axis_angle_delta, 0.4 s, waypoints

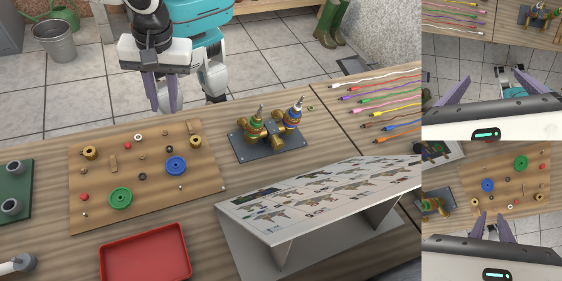R 406 -307 992, 1 1 -100, -62 -79 -1, 32. L 341 228 1179, 0 0 -100, 0 -100 0, 128. Base. Camera 771 -459 1429, -43 36 -83, 57 82 6

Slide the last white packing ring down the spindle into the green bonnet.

right position: -3.7 -6.6 -6.9; rotation: -0.07 0.05 -1.00 6.7
left position: 0.0 0.0 0.0; rotation: 0.97 -0.25 0.00 0.1
